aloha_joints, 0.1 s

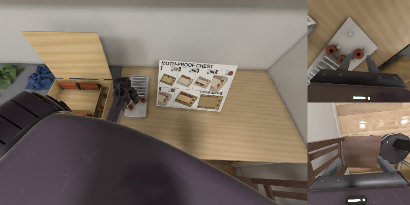R joints -3 2 91 98 18 -101 -133, 30 -610 912, 0 0 -100, -42 91 0, 110. L joints -9 -2 17 101 13 -92 35, 380 340 857, -1 0 -100, -90 43 1, 48. Torso joints 875. Base. Head 27 61. Camera 111 29 1569, 43 22 -87, 46 -89 0
[-0.156, -0.041, 0.299, 1.759, 0.224, -1.604, 0.605, 0.43, -0.055, 0.034, 1.585, 1.713, 0.311, -1.757, -2.327, 1.00, 0.875, 0.000, 0.000, 0.000, 0.479, 1.063]

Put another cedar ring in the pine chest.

[-0.153, -0.048, 0.305, 1.732, 0.223, -1.574, 0.601, 0.43, -0.055, 0.034, 1.585, 1.713, 0.311, -1.756, -2.327, 1.00, 0.875, 0.000, 0.000, 0.000, 0.479, 1.063]
